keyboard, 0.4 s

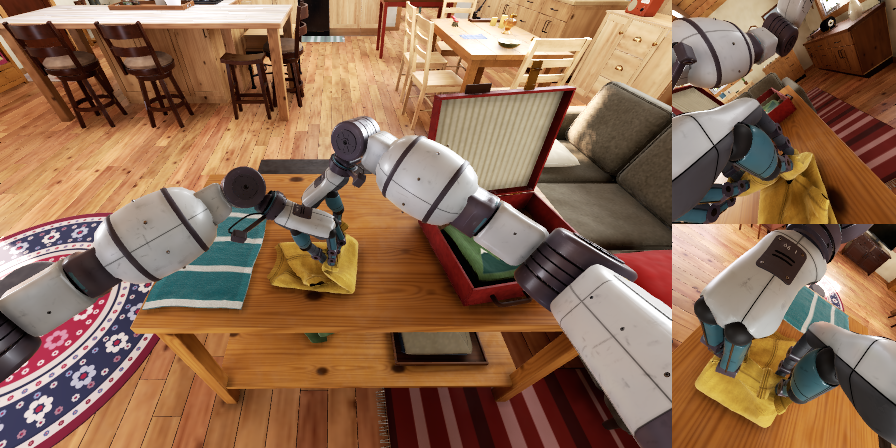R -13 542 535, 26 97 -2, -96 26 6, 0, tips 21 46 154, 31 66 155, 5 65 155. L -21 542 431, 26 97 -1, -97 26 4, 0, tips 21 -46 154, 32 -66 155, 5 -63 154. Base. Head 0 45. Camera 1449, 0 71 71, 100 0 0

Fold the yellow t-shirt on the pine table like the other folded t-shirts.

R> a40 f15 w2 l2 L> a39 f15 w2 l3
